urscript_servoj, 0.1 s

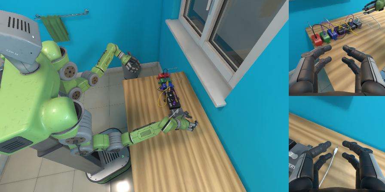R joints 15 -15 55 70 27 -63 81, 670 -315 107, 84 -7 -54, 5 -97 22, 28, tips 18 -22 147, 18 22 146, -18 22 147, -18 -22 147. L joints 34 -16 84 40 98 -120 58, 562 271 174, 51 -66 -55, -79 -61 0, 28, tips 18 22 147, 18 -21 146, -18 -22 146, -18 22 146. Torso joints 605. Base. Camera 232 -520 924, 26 54 -80, 88 -47 -3
servoj([0.2569, -0.2600, 0.9606, 1.2244, 0.4739, -1.1020, 1.4127]) # right
rq_move(199) # right
set_thumb([0.018, -0.022, 0.147]) # right
set_index([0.018, 0.022, 0.146]) # right
set_middle([-0.018, 0.022, 0.147]) # right
set_ring([-0.018, -0.022, 0.147]) # right
servoj([0.5990, -0.2739, 1.4700, 0.6921, 1.7122, -2.0860, 1.0088]) # left
rq_move(199) # left
set_thumb([0.018, 0.022, 0.147]) # left
set_index([0.018, -0.021, 0.146]) # left
set_middle([-0.018, -0.022, 0.146]) # left
set_ring([-0.018, 0.022, 0.146]) # left
set_torso([0.605])
set_base([0.000, 0.000, 0.0000])

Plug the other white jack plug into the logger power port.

servoj([0.2709, -0.2558, 0.8933, 1.1865, 0.4798, -0.9399, 1.5073]) # right
set_index([0.018, -0.022, 0.146]) # left
set_middle([-0.018, -0.023, 0.147]) # left
set_ring([-0.018, 0.022, 0.147]) # left
set_base([0.000, 0.000, 0.0003])
